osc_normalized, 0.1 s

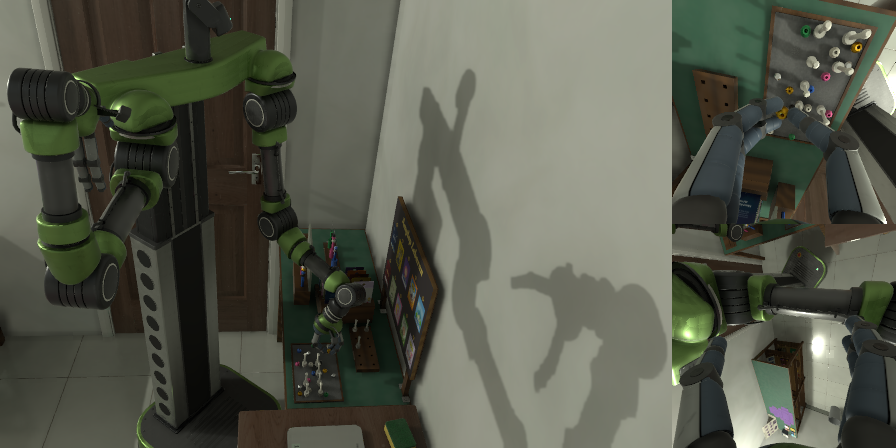R 189 -405 1668, -23 36 -90, 56 -71 -43, 126, tips 0 -75 146, 12 74 147, -12 74 147. L 426 125 843, 7 7 -100, -70 -71 -9, 5, tips 0 12 146, 12 -10 147, -12 -9 147. Base. Camera 1021 -940 2165, -42 71 -56, 83 55 9

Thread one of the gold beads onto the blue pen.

[-0.002, 0.001, 0.001, 0.000, 0.000, 0.000, -1.00, 0.000, 0.000, 0.000, 0.000, 0.000, 0.000, 0.000, 0.000, 0.000, -0.065, 0.152, 0.066, 0.014, -0.081, -0.075, 1.00, 0.000, 0.000, 0.000, 0.000, 0.000, 0.000, 0.000, 0.000, 0.000, 0.000, 0.000, 0.000]
